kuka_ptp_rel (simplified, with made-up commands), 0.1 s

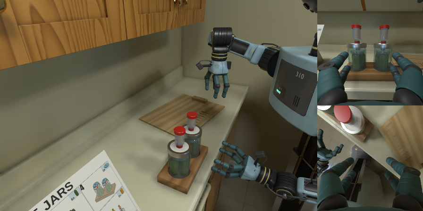R joints 107 49 -82 127 -69 99 -20, 342 -133 290, 1 1 -100, 17 -99 -1, 70, tips 18 -43 131, 19 43 131, -19 43 131, -19 -43 131. L joints -39 26 -25 122 15 25 78, 360 77 115, 86 -48 17, -49 -87 0, 96, tips 19 57 131, 19 -56 131, -19 -56 131, -19 56 131. Torso joints 815. Base. Camera 576 637 622, 1 -89 -46, -100 0 -3

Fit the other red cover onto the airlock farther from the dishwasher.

END
